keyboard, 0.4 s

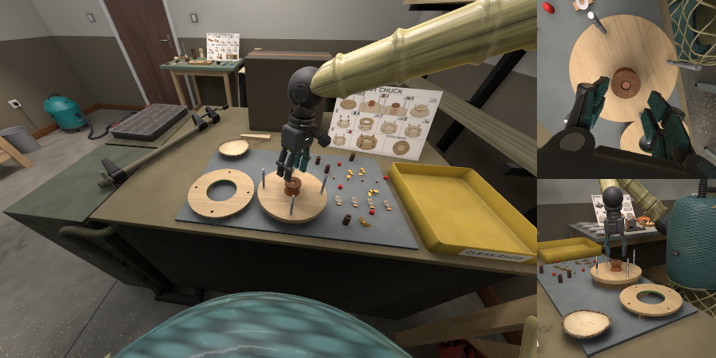R 73 360 425, -6 100 -3, -73 -6 -68, 61. Camera 517, 0 69 73, 100 0 0

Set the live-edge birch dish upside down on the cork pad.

> a56 r22 w61 k6 e29 j12 x10
